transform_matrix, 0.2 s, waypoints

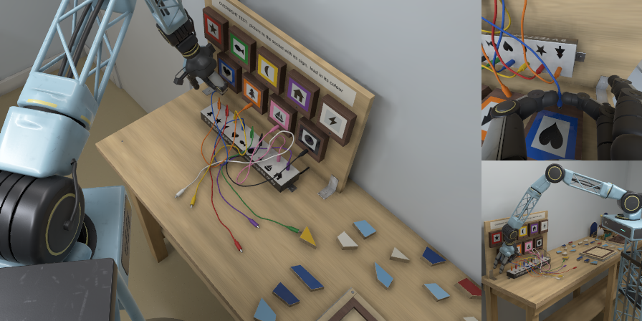R 786 -317 108, 1 -40 -92, 81 54 -22, 4, tips 0 -18 159, 30 93 177, 0 9 161, -30 93 177. Base. Camera -302 -284 1156, 60 -6 -80, -10 -99 0
matrix: -0.582 0.813 0.011 0.786 0.745 0.538 -0.395 -0.317 -0.327 -0.222 -0.919 0.108; gripper: 0.004; thumb: 0.000 -0.018 0.159; index: 0.030 0.093 0.177; middle: 0.000 0.009 0.161; ring: -0.030 0.093 0.177
base: 0.000 0.000 0.000

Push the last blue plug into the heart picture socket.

matrix: -0.582 0.813 0.011 0.790 0.744 0.538 -0.395 -0.321 -0.327 -0.222 -0.918 0.108; gripper: 0.000; thumb: 0.000 -0.007 0.152; middle: 0.000 -0.006 0.151
